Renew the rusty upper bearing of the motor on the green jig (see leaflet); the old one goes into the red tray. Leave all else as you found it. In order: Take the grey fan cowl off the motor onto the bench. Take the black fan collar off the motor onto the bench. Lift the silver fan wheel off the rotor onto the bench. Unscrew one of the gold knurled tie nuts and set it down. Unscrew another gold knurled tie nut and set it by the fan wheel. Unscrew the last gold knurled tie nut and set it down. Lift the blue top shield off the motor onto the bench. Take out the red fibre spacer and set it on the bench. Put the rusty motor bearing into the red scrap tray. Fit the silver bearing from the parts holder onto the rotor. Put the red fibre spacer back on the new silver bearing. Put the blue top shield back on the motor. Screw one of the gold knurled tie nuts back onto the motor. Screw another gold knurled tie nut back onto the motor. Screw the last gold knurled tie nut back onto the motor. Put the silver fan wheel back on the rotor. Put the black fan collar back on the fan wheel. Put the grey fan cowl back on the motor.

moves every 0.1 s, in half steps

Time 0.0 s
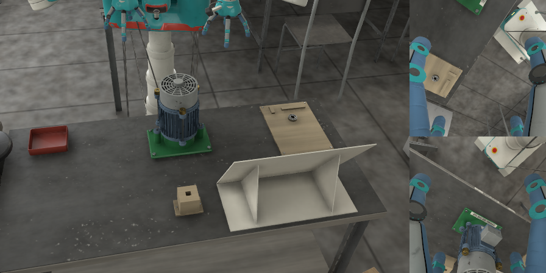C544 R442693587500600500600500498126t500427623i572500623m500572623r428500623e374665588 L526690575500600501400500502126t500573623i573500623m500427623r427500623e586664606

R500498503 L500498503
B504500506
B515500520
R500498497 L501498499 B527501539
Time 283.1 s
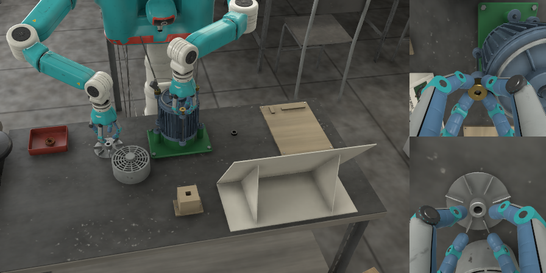C544 R425765527500600500598500481038t500475623i526500623m500526623r475500623e362695560 L492728518500600500422500563016t500515623i515500623m500485622r485500622e538672574

L500496503500612500500
L500496503500604500500t500486493i481500489m500519490r518500490
L500494503500566500500t500495498i493500497m500507497r507500497
L500494503500516500500t500501500i501500500m500499500r499500500
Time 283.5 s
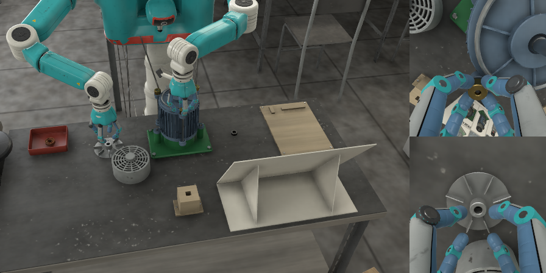C544 R425765527500600500598500481038t500475623i526500623m500526623r475500623e362695560 L492728518500600500480500598017t500515623i515500623m500485623r485500623e538672574

L500494503500456500500t500502500i502500500m500498500r498500500
L497492503500412500500t500504500i503500500m500497500r497500500
L497492503500392500500t500505500i503500500m500496500r496500500
L500494503500388500500t500506500i504500500m500495500r495500500
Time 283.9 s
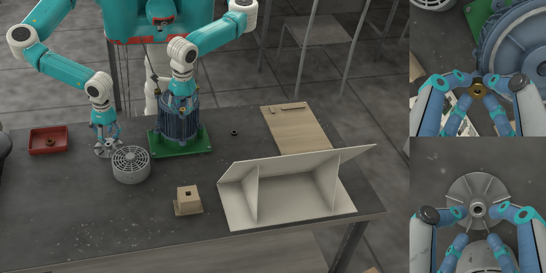C544 R425765527500600500598500481038t500475623i526500623m500526623r475500623e362695560 L492727519500600500434500575024t500518623i518500623m500481623r482500623e538672574

L501496501499388499500t500504500e504506501
L501498501499388499500m500498500r498500500
L499498501500388500500
L499496501500388500500i501500500
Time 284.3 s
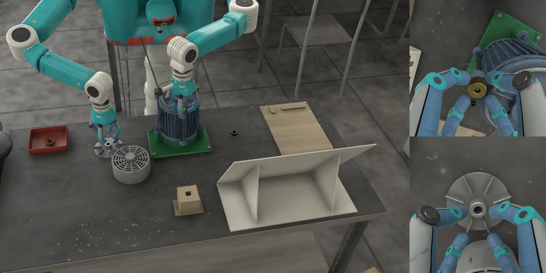C544 R425765527500600500598500481038t500475623i526500623m500526623r475500623e362695560 L492727519500600500400500502031t500522623i521500623m500478623r479500623e538672574

L500496503500388500500
L500496503500390500500
L501498501500390500500
L500498500500388500500
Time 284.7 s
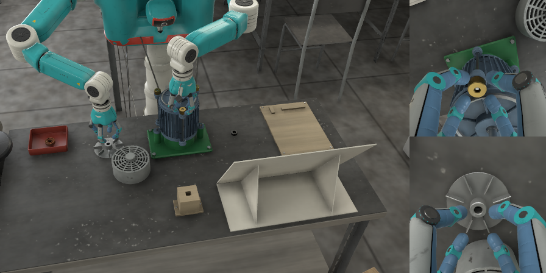C544 R425765527500600500598500481038t500475623i526500623m500526623r475500623e362695560 L492727519500600500431500428031t500522623i522500623m500478623r479500623e538672574

L499498501500388500500
L500496503500388500500
L500496503500388500500
L500498503500388500500
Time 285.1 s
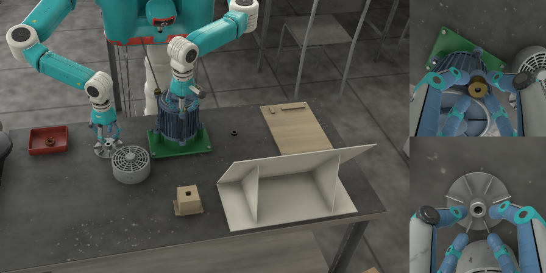C544 R425765527500600500598500481038t500475623i526500623m500526623r475500623e362695560 L492727519500600500507500400030t500522623i522500623m500478623r479500623e539672574

L499498501500388500500
L500498500500388500500
L500498500501388499500
L500500503501396499500t500496500i496500500m500504500r503500500
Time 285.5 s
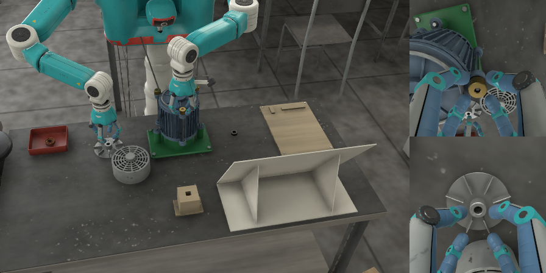C544 R425765527500600500598500481038t500475623i526500623m500526623r475500623e362695560 L492727518500600500579500438031t500522623i522500623m500478623r479500623e538672574

L499500504500434500500t500495500i495500500m500505500r504500500
L500502503500474500500t500495500i495500500e500510500
Lt500495500i495500500m500505500r504500500
Lt500495500i495500500m500505500r504500500
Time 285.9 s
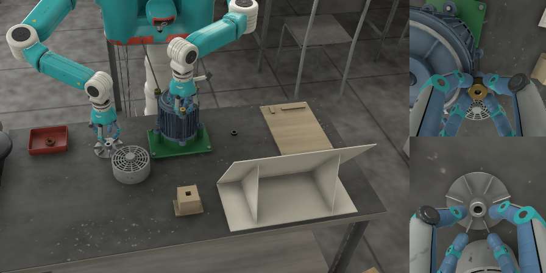C544 R425765527500600500598500481038t500475623i526500623m500526623r475500623e362695560 L492727519500600500593500464021t500517623i517500623m500483623r482500623e538673574

Lt500499500i499500500m500505500r504500500
Lt500497498i495500498m500505498r504500498
L499498501500508500500t500490494i486500492m500514492r513500493
L499498501500546500500t500483491i477500486m500523486r522500487
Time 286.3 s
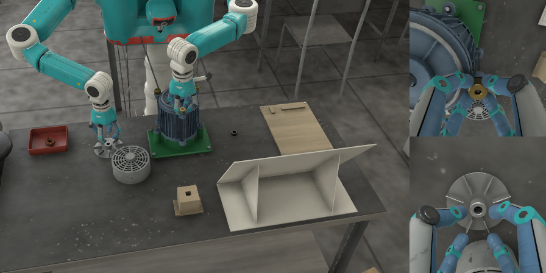C544 R425765527500600500598500481038t500475623i526500623m500526623r475500623e362695560 L492728519500600500591500458017t500516623i515500623m500485623r484500622e538673574

L500498503499588501500t500481490i474500484m500525484r524500485
L499496501499608501500t500482490
L499496501500612500500i476500485
L499496501500612500500
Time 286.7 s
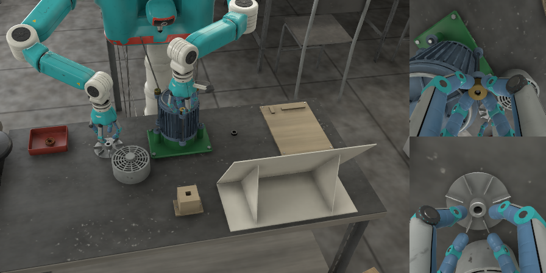C544 R425765527500600500598500481038t500475623i526500623m500526623r475500623e362695560 L492728519500600500535500406016t500515623i515500623m500486623r485500622e538673574

L499496501499612501500
L499496501499612501500
L499496501500614500500
L497496503500614500500
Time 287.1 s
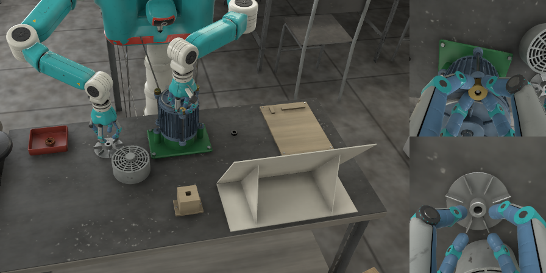C544 R425765527500600500598500481038t500475623i526500623m500526623r475500623e362695560 L492728518500600500454501411016t500515623i515500623m500485623r485500622e538672574

L497496503499612501500
L499496504499612501500
L497496503500612500500
L497496503500612500500
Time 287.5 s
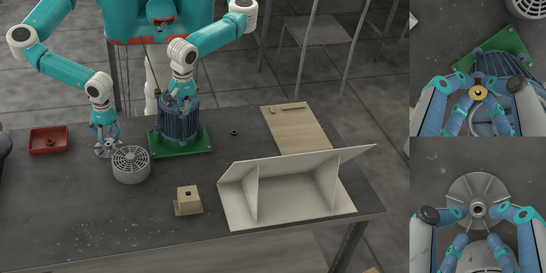C544 R425765527500600500598500481038t500475623i526500623m500526623r475500623e362695560 L492728518501600500403501474016t500515623i515500623m500485623r485500622e538672574

L499496504499612501500
L500496503499614501500
L500496503500614500500
L499496504500612500500
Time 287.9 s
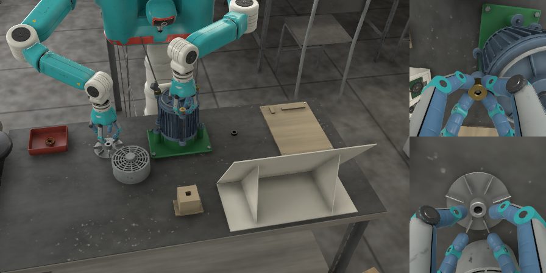C544 R425765527500600500598500481038t500475623i526500623m500526623r475500623e362695560 L492728518500600500416500555016t500515623i515500623m500485623r485500622e539672574

L499496504500612500500
L500496503500612500500
L500496503500604500500t500487493i481500489m500519489r517500490
L500494503500564500500t500495498i493500497m500507497r506500497
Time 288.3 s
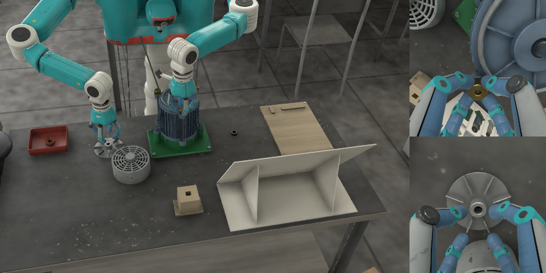C544 R425765527500600500598500481038t500475623i526500623m500526623r475500623e362695560 L492728518500600500478500597016t500515623i515500623m500485623r485500622e539672574

L500494503500516500500t500501500i501500500m500499500r499500500
L500494503500458500500t500502500i502500500m500498500r498500500
L500492503499412499500t500504500i503500500m500497500r497500500
L499492501499392499500t500505500i503500500m500497500r496500500
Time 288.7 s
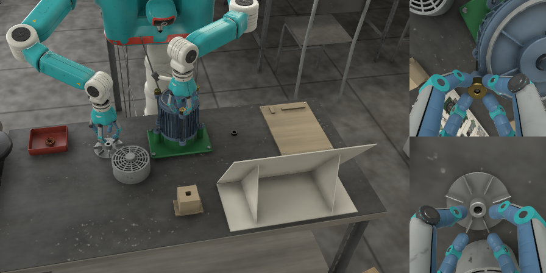C544 R425765527500600500598500481038t500475623i526500623m500526623r475500623e362695560 L492727519500600499442501582022t500517623i518500623m500482623r482500622e539672574

L499494501500388500500t500506500i505500499m500495499r496500500
L500496503500388500500i504500500m500496500e499508499
L501498501500388500500t500502500
L499498501500388500500m500499500
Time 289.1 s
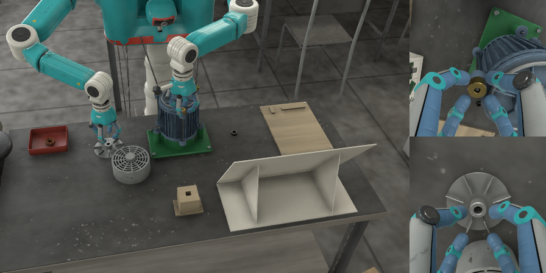C544 R425765527500600500598500481038t500475623i526500623m500526623r475500623e362695560 L492727519500600500401500512031t500522623i521500623m500478623r479500622e538672574

L499496501500388500500
L500498503500388500500r499500501
L501498501500388500500
L500498503500388500500
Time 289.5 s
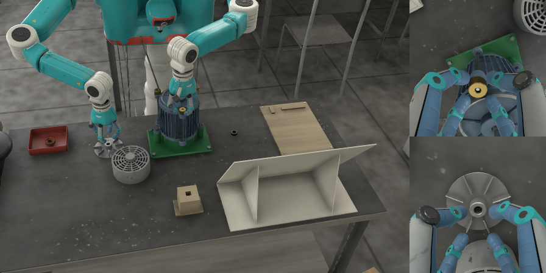C544 R425765527500600500598500481038t500475623i526500623m500526623r475500623e362695560 L492727518500600500424500435031t500522623i522500623m500478623r479500623e538672574

L499498501500390500500
L499496501500390500500
L500496503500388500500
L500496503500388500500
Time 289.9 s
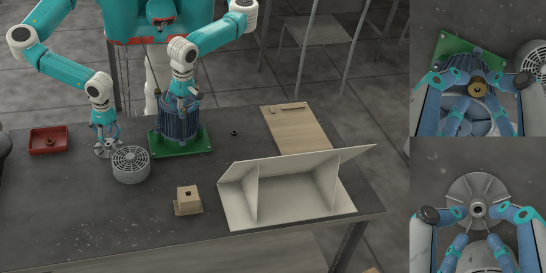C544 R425765527500600500598500481038t500475623i526500623m500526623r475500623e362695560 L492727519500600500497500400031t500522623i522500623m500478623r478500623e538672574

L500498500500388500500
L500498500500388500500
L499498501500388500500
L500498503501388499500
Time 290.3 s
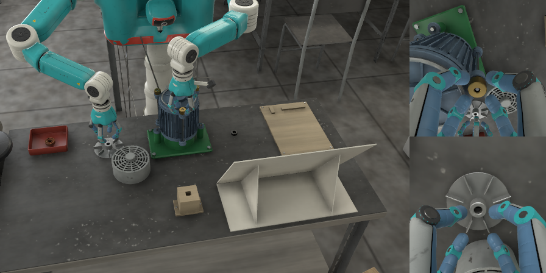C544 R425765527500600500598500481038t500475623i526500623m500526623r475500623e362695560 L492727518500600500572500430030t500522623i522500623m500478623r478500623e538672574

L500500503501396499500t500497500i496500500m500503501r505500500
L499500501500434500500t500496500i495500500m500504500
L499500501500474500500t500496500m500505500r506500500
L500500503t500496501i495500500m500505500r506500500
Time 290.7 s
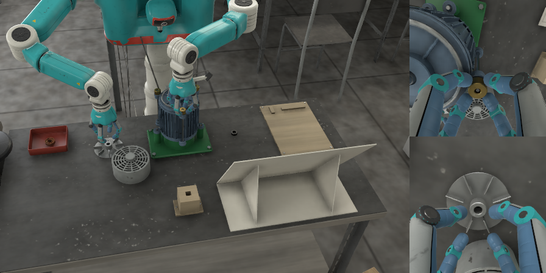C544 R425765527500600500598500481038t500475623i526500623m500526623r475500623e362695560 L492727518500600500593500464023t500518623i517500623m500482623r483500624e538672574

Lt500496500i495500500m500505500r506500499
Lt500495500i501500500m500505500r502500499
Lt500498499i498500499m500502499r503500498
R499500501 L499498501500508500500t500492496i489500494m500511494r513500494
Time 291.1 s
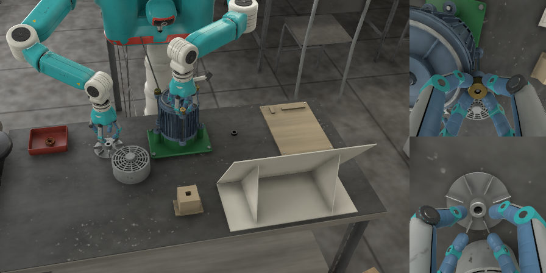C544 R425765527500600500598500481038t500475623i526500623m500526623r475500623e362695560 L492727518500600500593500464019t500516624i517500623m500484624r484500624e538672574

R500514503 L499498501500546500500t500486492i479500488m500520488r522500488
R501530504500502500500 L500498503499586501500t500482489i474500484m500525484r527500483
R503540503 L500498503499606501500
R500540503 L500496503500610500500t500483490
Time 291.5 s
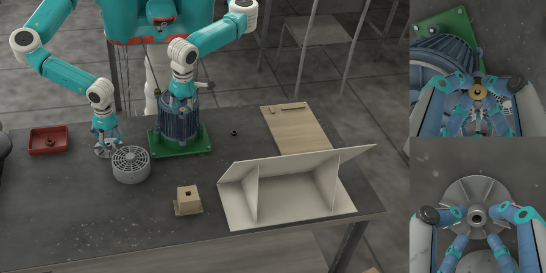C544 R425772527500600500598500480038t500475623i526500623m500526623r475500623e363698560 L492728519500600500554500416016t500515622i515500622m500486622r486500623e538672574

R499530501 L499496501499610499500
R499520501 L499496501499610501500
R500510500 L499496501499610501500
R501502501 L499496501500610500500
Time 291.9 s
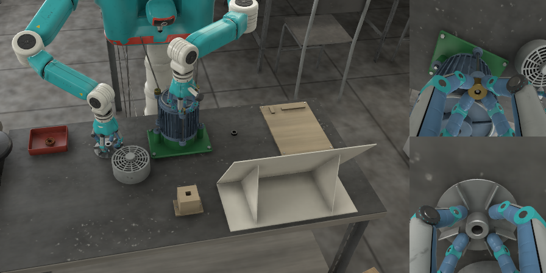C544 R425777527500600500598500480038t500475623i526500623m500526623r475500623e365701561 L492728519500600500476500403016t500515622i515500622m500486622r486500623e538672574

L499496501499610499500
L499496501499610501500
L499496501499612501500
R499496501 L499496501500610500500
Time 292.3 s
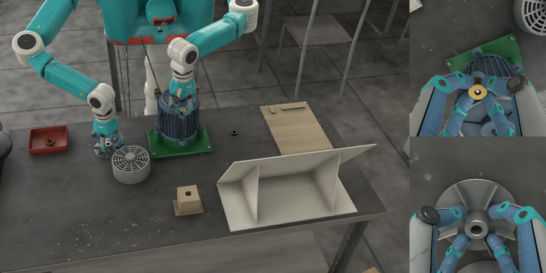C544 R426776528500600500598500480038t500475623i526500623m500526623r475500623e365701561 L492728519500600500413500452016t500515622i515500622m500485623r486500623e539672574

L499496501500610500500
L499496501500610500500
L499496501499612501500
L499496501499612501500
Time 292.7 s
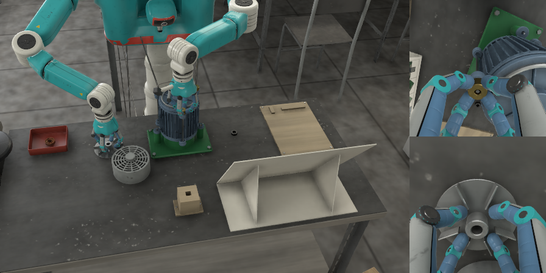C544 R425776528500600500598500480038t500475623i526500623m500526623r475500623e364701561 L492728519500600500405500531016t500515622i515500622m500486622r486500623e538672574

L499496501500612500500
L499496501500606500500
L499496501500580500500
L499496501499554501500
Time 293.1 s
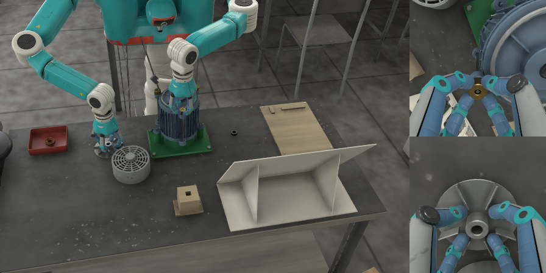C544 R425776528500600500598500480038t500475623i526500623m500526623r475500623e364701561 L492728518500600500444500583016t500515622i515500622m500486622r486500623e538672574

L499496501500542500500
L500496503500484500500
hold
hold
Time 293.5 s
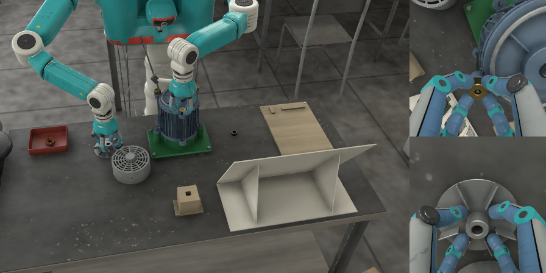C544 R425776527500600500598500480038t500475623i526500623m500526623r475500623e364701561 L492728518500600500441500581016t500515622i515500622m500486622r486500623e539672574

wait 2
Rt500504500i496500500m500495500r504500500 Lt500491496i487500494m500513494r514500494
Lt500501500i499500500m500501500r501500500
Rt500504500i496500500m500495500 Lt500502500i501500500m500499500r499500500
Rt500504500i496500500m500495500r504500500 L499498501t500503500i502500500m500498500r498500500
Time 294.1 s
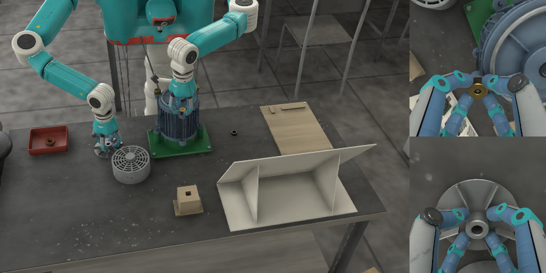C544 R425776527500600500598500480029t500479623i522500623m500521623r478500623e364701561 L492728518500600500441500581019t500516623i517500623m500484623r484500624e539672574

Rt500504500i496500500m500495500r504500500 Lt500504500i503500499m500497499r497500499
Rt500504500i496500500m500495500r504500500 Lt500506500i505500499m500495499r494500499
Rt500504500i496500500m500495500r504500500 Lt500507501i504500500m500495500r494500499
Rt500499500i496500500m500499500r499500500 L500498503t500508502r496500500
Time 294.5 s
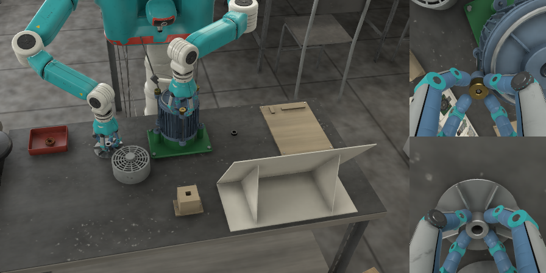C544 R425776527500600500598500480023t500482623i519500623m500518624r481500623e364701561 L492728518500600500441500581026t500518621i521500622m500479623r479500623e538672574

Ri495500500m500500499r499500500 Lt500508502i502500501
Rt500503499i497500499m500494498r504500499 Lt500509503
Rt500508497i492500496m500489495r510500496
Ri491500495m500488495r511500496 Lt500509503
Rt500507497 L499500504501500499500t500510503
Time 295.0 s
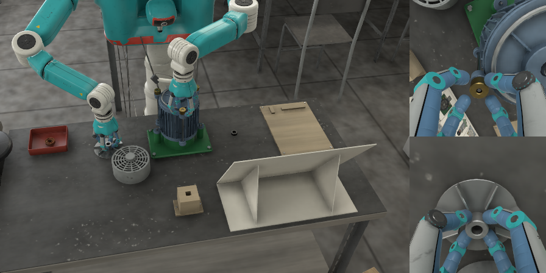C544 R425776527500600500598500480022t500482623i517500623m500517623r482500623e364701561 L492727518500600500441500581028t500520622i522500623m500478623r478500623e538672574

hold
R500494503i492500496r509500496 L497496506t500514503i503500500m500497500r497500500
R500478503i493500497m500490496r508500497 L497474506500498500500t500515503
R499458501t500506498 L499446507500492500500t500515503m500497500
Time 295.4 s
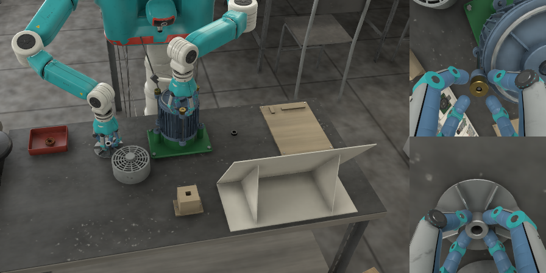C544 R425775528500600500598500480022t500482623i517500623m500517623r482500623e364701561 L492726518500600501441500580039t500529624i524500623m500477623r476500623e538671574

R499432501i494500497m500491496 L514420511500482500500t500500501
R500412500i493500497 L531412520500472500500t500493499
R500396500t500507497m500489495r509500496 L558438538500468500500t500491498
R501390501i491500496r510500496 L581472555499470499500
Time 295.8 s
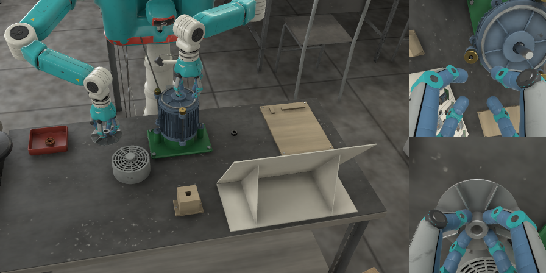C544 R425758527500600500598500480022t500482623i517500623m500517623r482500623e361692559 L498710523500600500427500568040t500528624i525500623m500475623r475500623e547662576

R501388501t500508496m501488494r510500495 L595494563500470500500
R501388501 L595496563500470500500t500499500
R499388501 L594498562500472500500
R500388503e500440494 L594502562500472500500
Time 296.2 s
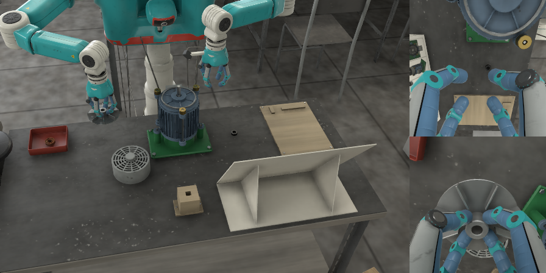C544 R425734527500600500598500480021t500482623i517500623m500517623r482500623e359681558 L519710536500600499414501551037t500526623i525500623m500475623r475500623e571662586

R511390503 L592518561503468500500
R525394506m501489495r510500496 L585536556503464500500
R548408508 L565562545500462500500
R571424511 L547584532500462500500
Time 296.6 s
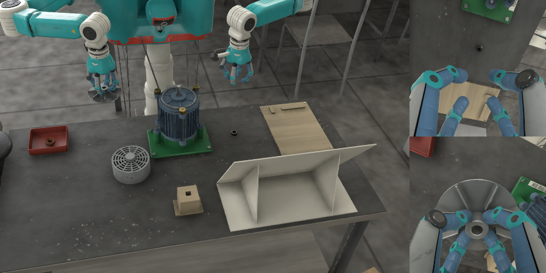C544 R431712529500600500598500481021t500482623i517500623m500517623r482500623e364670555 L536718547500600500404500527037t500525623i525500623m500475623r475500623e588665598

R591448517m501489495 L527600518500466500500
R602472519m501489495 L511608508500468500500
R605488519i492500497m501489495 L501610504500470500500
R606494518m502489495 L500608503500472500500
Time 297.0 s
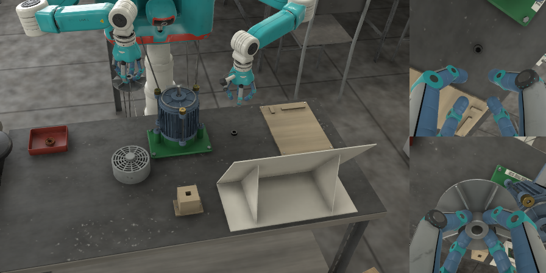C544 R452705532500600500598500481021t500482623i517500623m500517623r482500623e383667550 L540741550500600500400500502037t500525623i525500623m500475623r475500623e591676601

R608496519m502489495e595490493 L499608501500472500500
R606498521m502489495 L499606501500472500500
R606496521m502488495 L499586501500478500500
R602498519m502488495 L500560503497484500500
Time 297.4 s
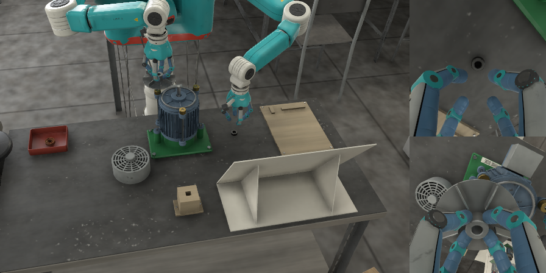C544 R475705536500600500598501481021t500482623i517500623m500517623r482500623e405665549 L540764550500600501401501483037t500525623i525500623m500475623r475500623e588689600

R579504517m502488495 L500530503497492500500
R551510511m502488495 L500510503
R523506506m502488495 L497498500500500500500
R507500501m502488494
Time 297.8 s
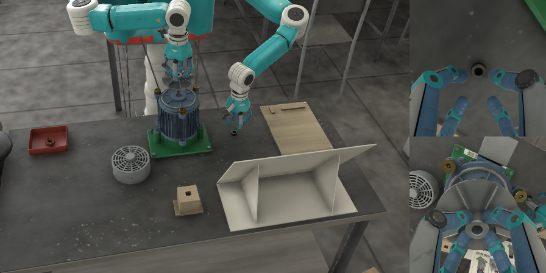C544 R487707538500600500598501481021t500482623i517500623m500517623r482500623e417665552 L540769550500600500402500479037t500525623i525500623m500475623r475500623e587691600

Rm502488494
Rm502488494
R499498504m502488494r509501496
R500510503m502488494 L499510501
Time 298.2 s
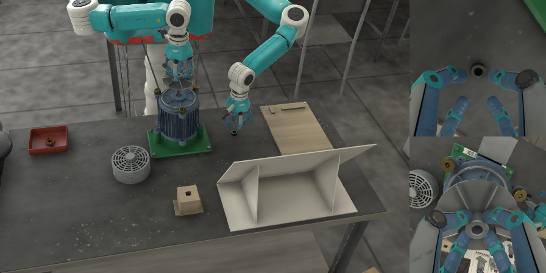C544 R488707538500600500598500481021t500482623i517500623m500517623r482500623e417665552 L540768550500600500402500479037t500525623i525500623m500475623r475500623e587691600

R501524501m502488494 L497526500
R500530500m502488494 L497538500
R499526501m502488494 L499538499
R500514503m502488494 L499530501
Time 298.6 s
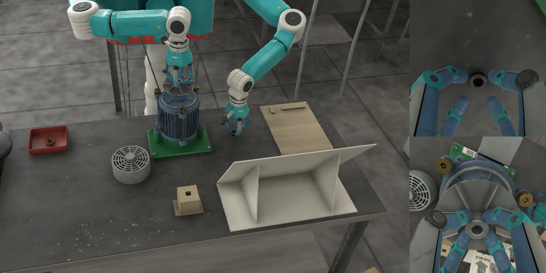C544 R488714538500600500598500481021t500482623i517500623m500517623r482500623e417669552 L540776549500600501402500479037t500525623i525500623m500475623r475500623e585696599

Rm502488494 L500520503
R500498503m503488494 L500510503
Rm503488494
Rm503488494
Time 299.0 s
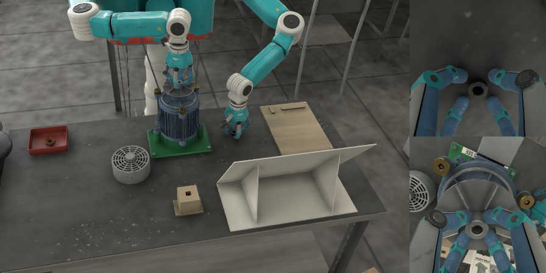C544 R488714538500600500598500481021t500482623i517500623m500517623r482500623e417669552 L540779550500600500402500479037t500525623i525500623m500475623r475500623e584697599

Rm503488494
R500498503t501509496i489501495m503486493r511501495
R499512501t501516491i481501489m503477486r521501488
R499528501t501522486i472501481m503469478r530501480
R500530503t501522486i472501482m503469478r530501480
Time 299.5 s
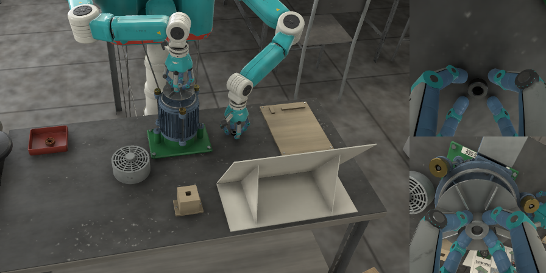C544 R488719538500600500598500481020t500483622i516500622m500516623r483500622e417671551 L540779550500600500402500479037t500525623i525500623m500475623r475500623e584697599

R500524503t501522487m503469478r529501481
R500518503i473501483m503469478r529501481
R499514501t501521487i473501483m503469478r529501481
R499508501t501521487i473501483m503469478r529501481
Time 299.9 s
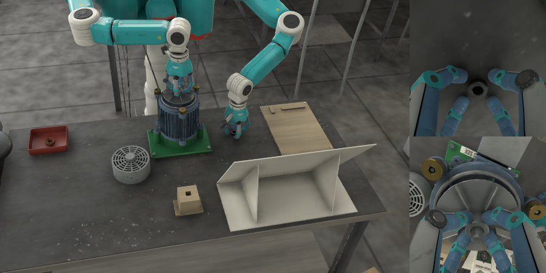C544 R488722538500600500598500481019t500483622i516500622m500516622r483500622e417674551 L540779550500600500402500479037t500525623i525500623m500475623r475500623e584697599

Rt501521487i473501483m503469478r529501481
Rt501522487i473501483m503469478r529501481
Rt501521487i473501483m503469478r529501481
Rt501521487i473501483m503469478r529501481
R500500503t501521487i473501483m503469478r529501481
R500492503t501521487i473501483m503469478r529501481e497492500
R500490503t501522487i473501483m503469478r529501481e497492500
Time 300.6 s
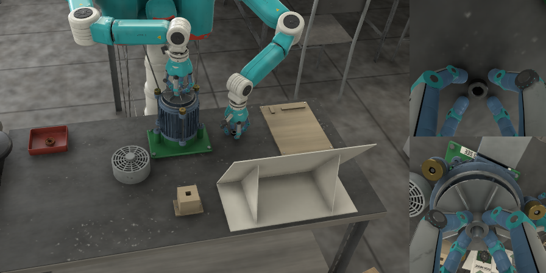C544 R488722538500600500598500480019t500483622i516500622m500516623r483500622e417673551 L540779549500600500402500479037t500525623i525500623m500475623r475500623e584697599

Rt501522487i473501483m503469478r529501481e497496500
Rt501522487i473501483m503469478r529501481
Rt501522487i473501483m503469478r529501481
Rt501520489i476501486m504471481r526501484
R500494503t501517491i480501489m504475485r523501487
R500498503t501513493i485501492m502480489r517501491 L500498503499500501500t500497500i497500500m500503500r503500500
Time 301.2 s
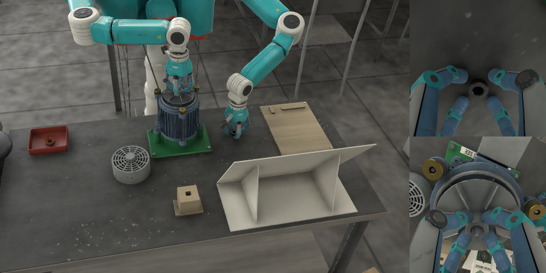C544 R488722538500600500598500480020t500483623i516500623m500516623r483500622e417673551 L540779549500600500402500479037t500525623i525500623m500475623r475500623e584697599

Rt500505497i494500497m501492496r507500497 Lt500495500i495500500m500505500r505500500
Rt500499500i501500500m500501500r499500500 Lt500495500
Rt500498500i502500500m500502500r498500500 Lt500495500i495500500m500505500r505500500
Rt500497500i503500500m500503500r498500500 Lt500495500i495500500m500505500r505500500
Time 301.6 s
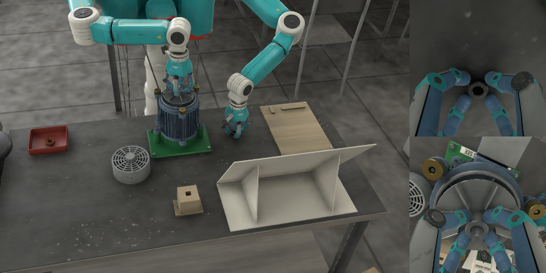C544 R488722538500600500598500480024t500481623i518500623m500518623r481500623e417673551 L540779550500600500402500479027t500520623i520500623m500479623r479500623e585698600

Rt500497500i504500500m500503500r497500500 Lt500495500i495500500m500505500r505500500
Rt500494500i506500500m500507500r494500500 Lt500495500i495500500m500505500r505500500
Rt500496500i506500500 Lt500499500i499500500m500501500r501500500
Rt500497500 Lt500496498i494500497m500506497r506500497
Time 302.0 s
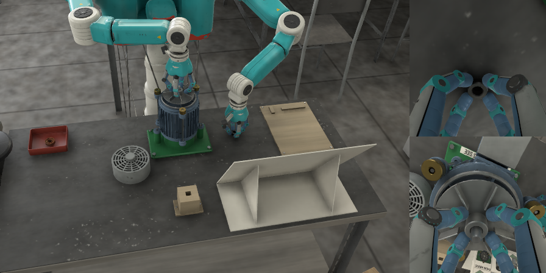C544 R488722538500600500598500481034t500476623i523500623m500523623r476500623e417673551 L540779550500600500402500479021t500517624i517500624m500482624r482500624e585697600

Lt500493496i489500494m500511494r511500494
Lt500490495i486500493m500514493r514500493
hold
Lr512500494
Lt500492496
hold
